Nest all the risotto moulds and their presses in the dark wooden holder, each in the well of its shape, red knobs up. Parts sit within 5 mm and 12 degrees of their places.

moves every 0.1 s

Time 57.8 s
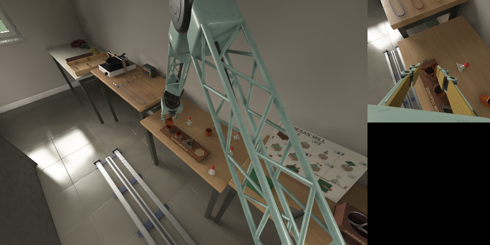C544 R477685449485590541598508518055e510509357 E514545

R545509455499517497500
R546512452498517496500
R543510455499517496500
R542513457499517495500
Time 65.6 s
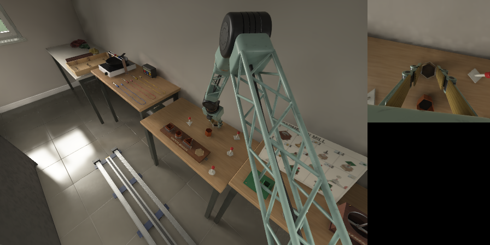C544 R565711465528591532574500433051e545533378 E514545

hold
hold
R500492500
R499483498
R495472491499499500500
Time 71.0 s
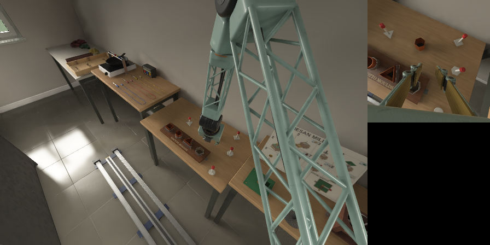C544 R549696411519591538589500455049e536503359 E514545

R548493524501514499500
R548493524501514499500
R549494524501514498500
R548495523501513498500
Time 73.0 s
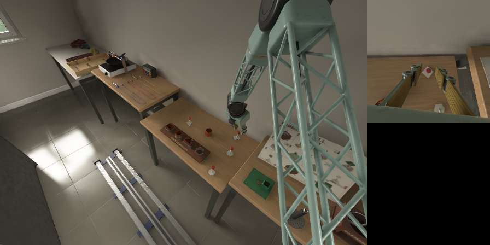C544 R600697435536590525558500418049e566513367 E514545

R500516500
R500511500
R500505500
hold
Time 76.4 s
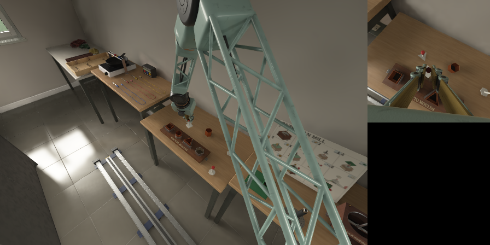C544 R507683449519590540592498461017e512507356 E514545

R448499508500490501500
R448501509500490502500
R450503508501491502500
R454504508501491501500
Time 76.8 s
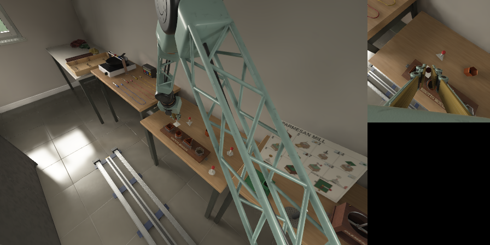C544 R485683452513590541596498474017e501511354 E514545

R464507506501493501500
R477511504500496501500
R489510503501497502500
R498506501
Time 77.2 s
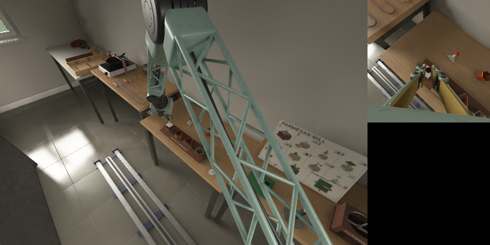C544 R473687454510590543598498481017e495515355 E514545

R502503500
hold
hold
hold
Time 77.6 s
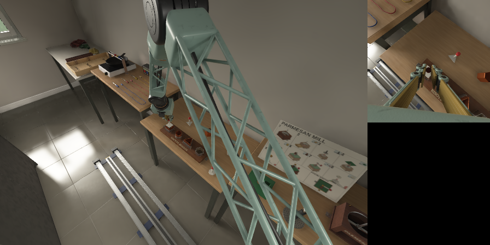C544 R473688454508590543598500481017e496516356 E514545

hold
R500502500
R500503500
R500505500
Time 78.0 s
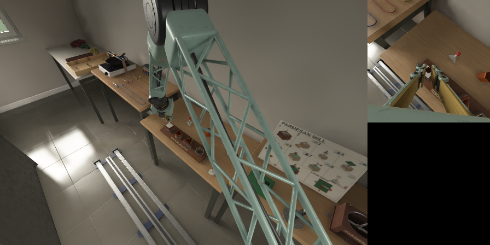C544 R473689454508590543598500481017e495516356 E514545

R500505500
R500505500
R500505500
R500505500
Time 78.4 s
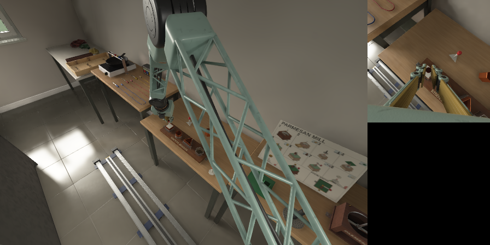C544 R473691454508590543598500481017e495518357 E514545

R500505500
R500505500
R500505500
R500505500
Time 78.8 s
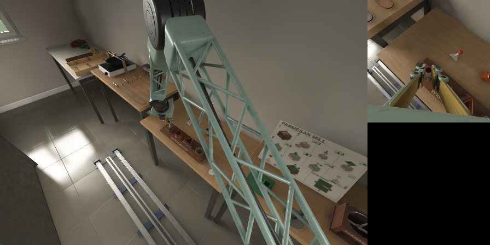C544 R474693454508590543598500481017e495519358 E514545

R500504500
R500505500
R500506500
R500505500
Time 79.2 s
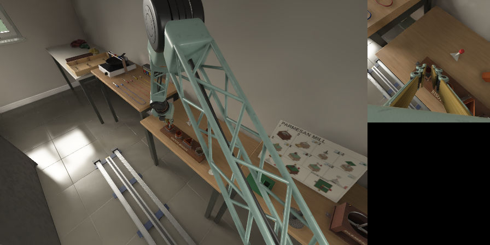C544 R473696454508590543598500481017e494521358 E514545

R500505500
R500505500
R500506500
R500505500
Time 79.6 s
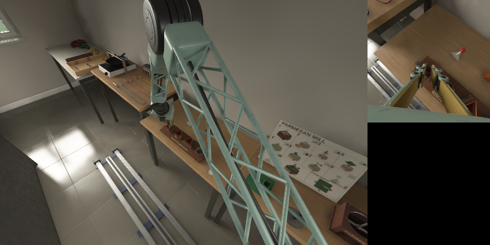C544 R473698454508590543598500481017e494523359 E514545

R500504500
R500504500
R500505500
R500505500
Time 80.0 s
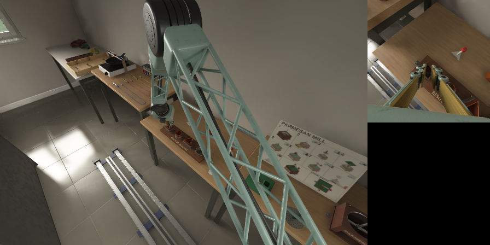C544 R473700454508590543598500481017e493524360 E514545

R500504500
hold
hold
R500501500500500500516
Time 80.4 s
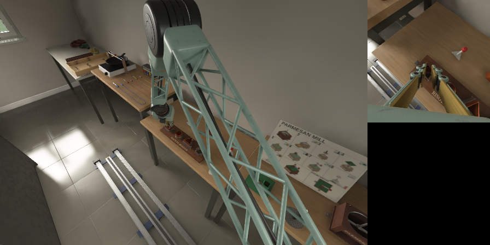C544 R473701454508590543598500481017e493525360 E514545

hold
hold
hold
R500496500
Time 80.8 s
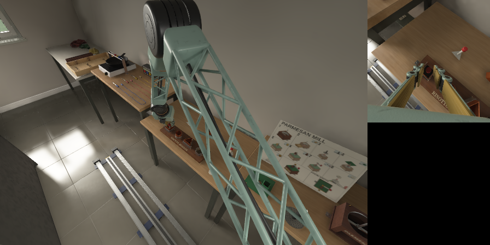C544 R473701454509590543598500481034e493525360 E514545

R500489500
R504482502
R511478506499501500500
R524480512499502500516
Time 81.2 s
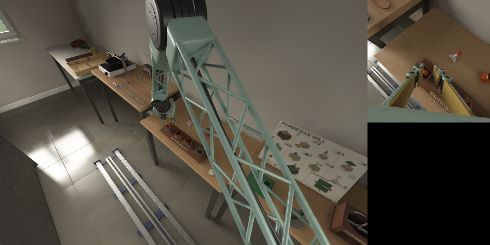C544 R477693456509590543598500480034e496520359 E514545

R536488518500502500500
R545494523500502500500
R547498524500502500500
R547500524500502500500
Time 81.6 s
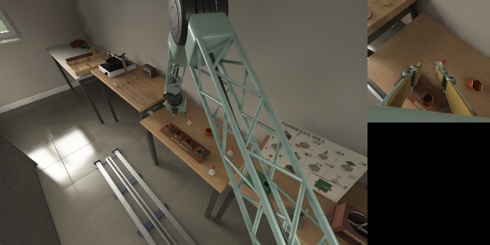C544 R496690465510590542597500478050e508519363 E514545

R545504523500503500500
R538507520
R528510514
R516510509501501499500
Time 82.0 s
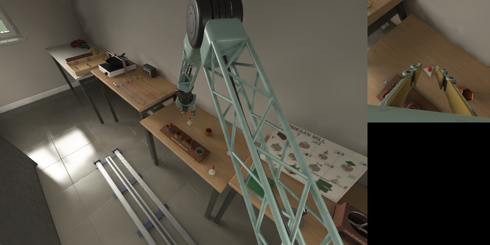C544 R512694472511591541597500475050e519523368 E514545

R507507505
R501503502
hold
hold
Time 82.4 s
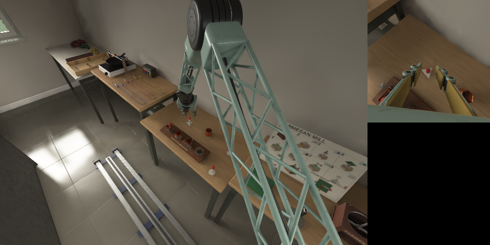C544 R512695473511590542597499475050e520525370 E514545

R501505501
R501511501
R501516501
R501516501
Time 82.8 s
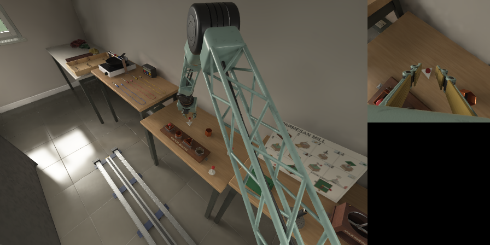C544 R513700474512590542597499475050e520528371 E514545

R501511501
R500505500
R500501500
R500501500
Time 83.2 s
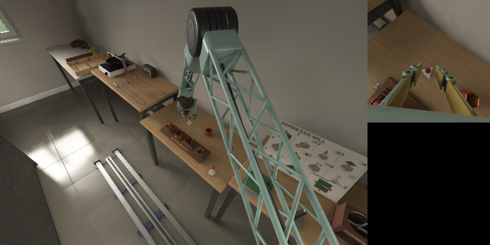C544 R513703474512590542597499475050e519530372 E514545

hold
R500500500500500501461
hold
hold
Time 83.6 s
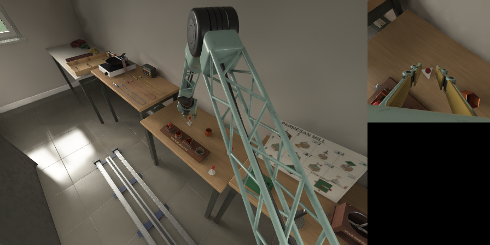C544 R513703474511590542597500475047e520530373 E514545

hold
hold
hold
hold
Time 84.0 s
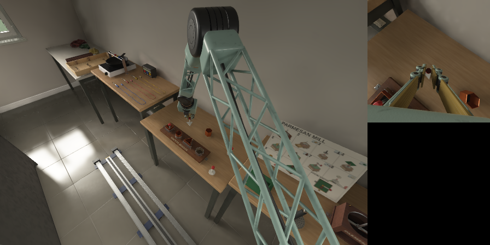C544 R513703474511590542597500475018e520530372 E514545

hold
hold
R500500500500500500504
hold
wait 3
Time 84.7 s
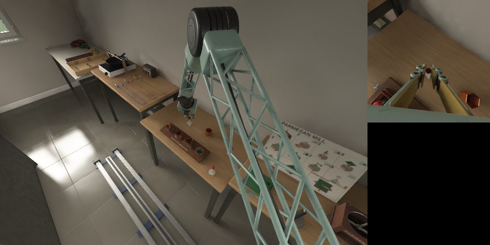C544 R513703474511590542597500475018e520530372 E514545

R500493499
R500486496
R499480484500499500500
R498478472500497500500
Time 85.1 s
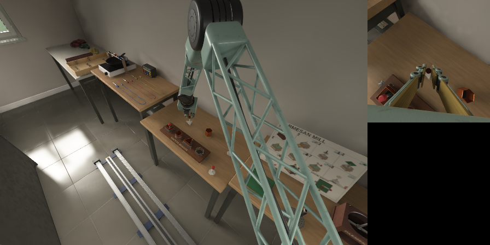C544 R513696469510590543597501476018e520525369 E514545

R498479463499496499500
R498484458499496499500
R498489457499496500500
R498490457498496500500
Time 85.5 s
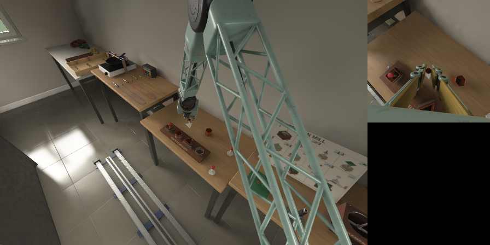C544 R511688453507589545598501483018e520511361 E514545

R499492459498496499500
R500494461498497499500
R500495462498497500500
R500495460498496500500
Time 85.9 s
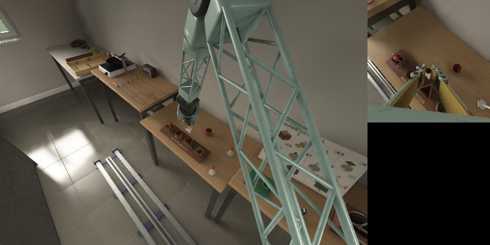C544 R510685437505590544599500488018e519502354 E514545

R499497460499496500500
R499498458499496500500
R499504465498497500500
R500511476498498500500
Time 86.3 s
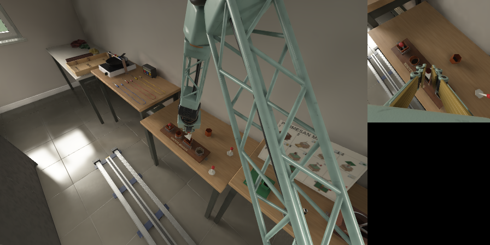C544 R509685421502590544600500494018e518496350 E514545

R501514488
R501509496
R501503499
R500501500
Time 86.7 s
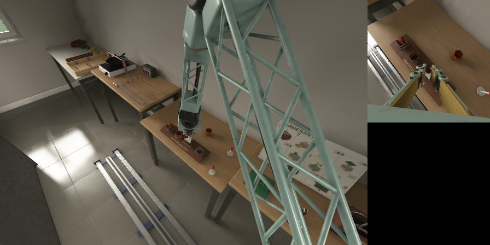C544 R510688419502590543600500494018e517498351 E514545

hold
hold
hold
R500501500500499500500
R500502501
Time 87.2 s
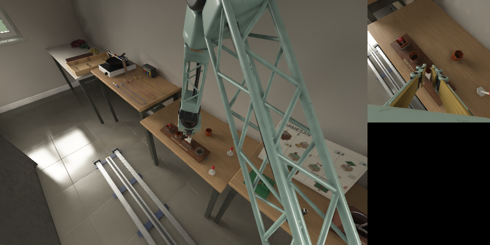C544 R509688419502590543600500495018e517499351 E514545

R501503501
R500504500
R500505500
R500506500
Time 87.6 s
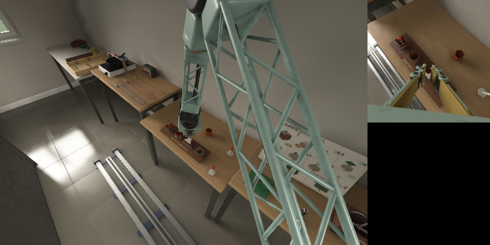C544 R510690419502590543600500495018e517500352 E514545

R500506500
R500505500
R500504500
R500504500
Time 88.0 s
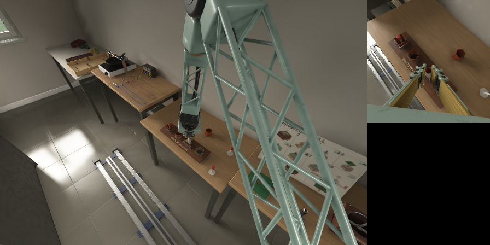C544 R510693419502590543600500495018e517502354 E514545

R500505500
R500505500
R500505500
R500505500
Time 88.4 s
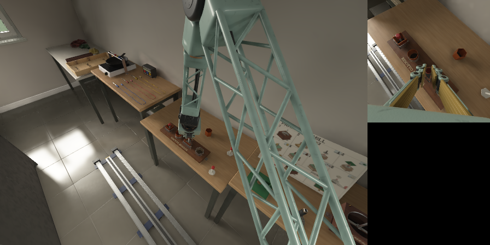C544 R510694419502590543600500495018e516504355 E514545

R500506500
R500505500
R500505500
R500505500
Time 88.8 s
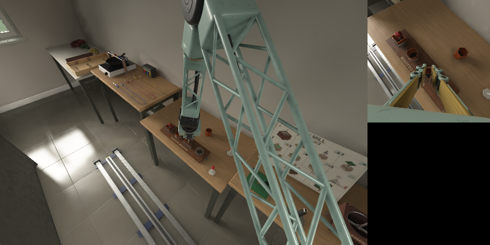C544 R510697419502590543600500495018e516506356 E514545

R500505500
R500505500
R500505500
R500505500
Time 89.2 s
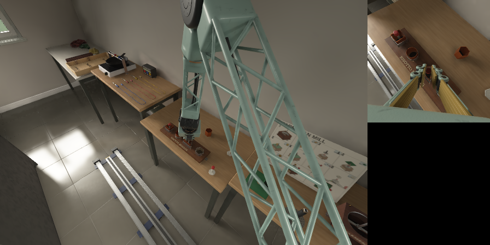C544 R510700419502590543600500495018e516508358 E514545

R500505500
R500505500
R500504500
hold
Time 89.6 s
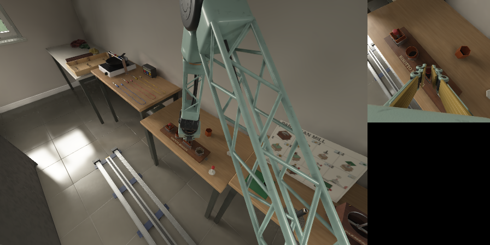C544 R510701419502590544600500495018e515509359 E514545

hold
R500500500
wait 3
R500500500500500500515
hold
hold
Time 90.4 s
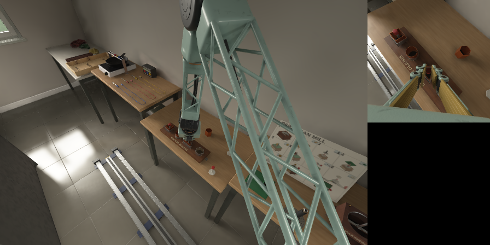C544 R510701419502590543600500495023e515509359 E514545

hold
hold
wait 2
R500495500
R501489500
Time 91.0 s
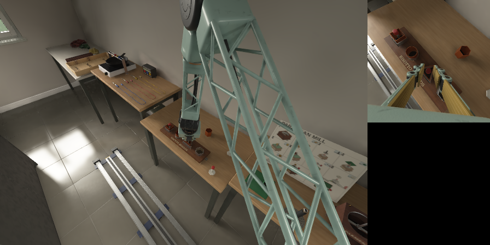C544 R510700419502590543600500495033e515509358 E514545

R504483502500501500500
R509480506500503499533
R520484513499506500500
R530491520499509500500
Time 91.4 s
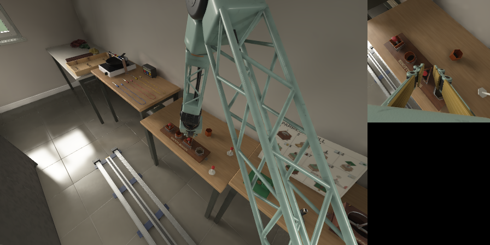C544 R514692422504590543600500490037e520503355 E514545

R537499525499510500500
R538501526499511500500
R541504527499512500500
R540506526500512499500
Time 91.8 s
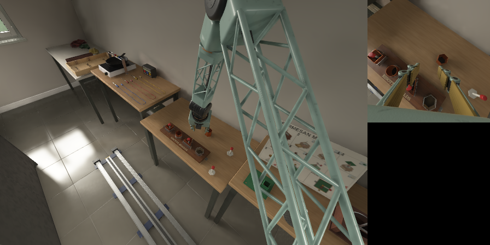C544 R531693433510591540597501474066e530505359 E514545

R537508524500511499500
R532509522500509499500
R524511517501507499500
R516512511501505499500
